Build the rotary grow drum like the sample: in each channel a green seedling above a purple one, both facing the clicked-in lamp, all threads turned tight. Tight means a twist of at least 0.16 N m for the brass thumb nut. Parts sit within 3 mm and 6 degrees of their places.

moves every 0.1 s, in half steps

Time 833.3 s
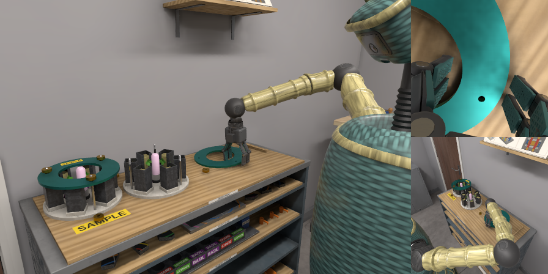C516 R539614548506600505576499434076e652526553

hold
R500500500
hold
hold
R498478499
R495454497500500500500
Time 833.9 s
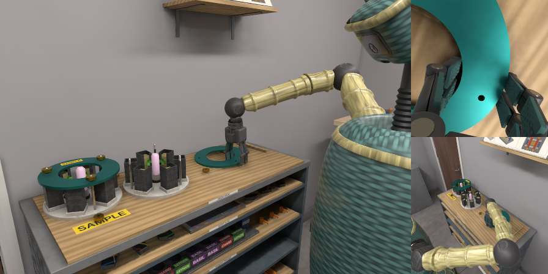C516 R539613548507600504576497435061e651526553

R483420486503496502500
R469394471504492505500e490462483
R451394455504488505500
R438412446501484506500
R427430436501482506500e439454482
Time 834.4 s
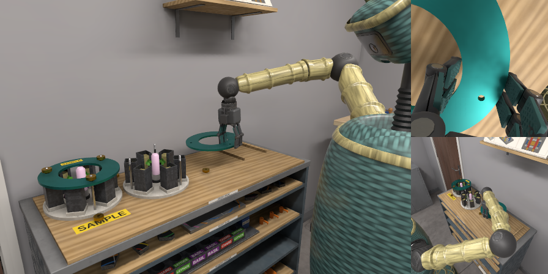C516 R529590540506600503581497442061e644514549

R422442430501482506500e429458482
R419452428501482506500e423460480
R417460424501480506500e422466479
R416468425500480507500
R419474428498480506500
